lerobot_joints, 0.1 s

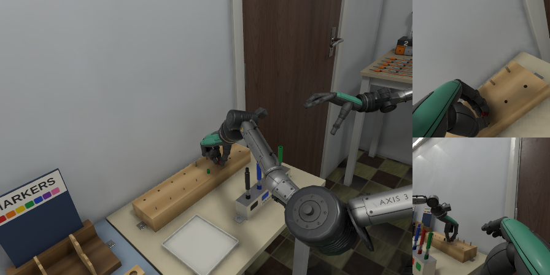R joints 29 69 -51 112 -151 -18 -119, 489 -127 141, 31 79 -53, 69 19 70, 96, tips 15 -12 123, 21 106 124, 4 106 125, -13 107 122, -28 104 102. L joints 57 30 -48 77 33 -63 31, 663 175 70, 7 0 -100, -99 7 -7, 3, tips 15 -37 125, 24 -55 125, 7 -55 125, -10 -40 65, -21 -39 59. Torso joints 271. Base. Camera 114 709 610, 64 -57 -51, -70 -70 -10
{"right_j1.pos": 29.4, "right_j2.pos": 69.1, "right_j3.pos": -51.3, "right_j4.pos": 111.8, "right_j5.pos": -150.8, "right_j6.pos": -17.9, "right_j7.pos": -119.5, "right_grip.pos": 100, "right_thumb_x.pos": 15.0, "right_thumb_y.pos": -12.1, "right_thumb_z.pos": 123.1, "right_index_x.pos": 21.1, "right_index_y.pos": 105.7, "right_index_z.pos": 124.2, "right_middle_x.pos": 4.0, "right_middle_y.pos": 106.4, "right_middle_z.pos": 125.3, "right_ring_x.pos": -12.5, "right_ring_y.pos": 106.7, "right_ring_z.pos": 121.6, "right_little_x.pos": -28.1, "right_little_y.pos": 104.4, "right_little_z.pos": 102.2, "left_j1.pos": 56.9, "left_j2.pos": 30.2, "left_j3.pos": -48.2, "left_j4.pos": 77.3, "left_j5.pos": 33.2, "left_j6.pos": -63.2, "left_j7.pos": 30.5, "left_grip.pos": 3, "left_thumb_x.pos": 14.9, "left_thumb_y.pos": -36.8, "left_thumb_z.pos": 124.6, "left_index_x.pos": 23.9, "left_index_y.pos": -54.7, "left_index_z.pos": 124.8, "left_middle_x.pos": 6.5, "left_middle_y.pos": -55.2, "left_middle_z.pos": 124.7, "left_ring_x.pos": -9.7, "left_ring_y.pos": -40.0, "left_ring_z.pos": 65.0, "left_little_x.pos": -21.4, "left_little_y.pos": -39.0, "left_little_z.pos": 58.8, "t1.pos": 271.3, "forward.pos": 0.0, "left.pos": 0.0, "turn_left.pos": 0.0}

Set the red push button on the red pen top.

{"right_j1.pos": 29.4, "right_j2.pos": 69.1, "right_j3.pos": -51.3, "right_j4.pos": 111.8, "right_j5.pos": -150.8, "right_j6.pos": -17.9, "right_j7.pos": -119.5, "right_grip.pos": 100, "right_thumb_x.pos": 14.9, "right_thumb_y.pos": -12.0, "right_thumb_z.pos": 123.1, "right_index_x.pos": 21.1, "right_index_y.pos": 105.6, "right_index_z.pos": 124.3, "right_middle_x.pos": 3.9, "right_middle_y.pos": 106.3, "right_middle_z.pos": 125.3, "right_ring_x.pos": -12.6, "right_ring_y.pos": 106.7, "right_ring_z.pos": 121.6, "right_little_x.pos": -28.1, "right_little_y.pos": 104.3, "right_little_z.pos": 102.2, "left_j1.pos": 57.5, "left_j2.pos": 30.3, "left_j3.pos": -47.9, "left_j4.pos": 77.9, "left_j5.pos": 33.6, "left_j6.pos": -64.2, "left_j7.pos": 30.4, "left_grip.pos": 2, "left_thumb_x.pos": 15.2, "left_thumb_y.pos": -37.1, "left_thumb_z.pos": 124.3, "left_index_x.pos": 23.7, "left_index_y.pos": -54.3, "left_index_z.pos": 124.6, "left_middle_x.pos": 6.5, "left_middle_y.pos": -54.9, "left_middle_z.pos": 124.5, "left_ring_x.pos": -9.7, "left_ring_y.pos": -40.1, "left_ring_z.pos": 64.7, "left_little_x.pos": -21.2, "left_little_y.pos": -39.0, "left_little_z.pos": 58.6, "t1.pos": 271.3, "forward.pos": -0.1, "left.pos": 0.0, "turn_left.pos": 0.0}
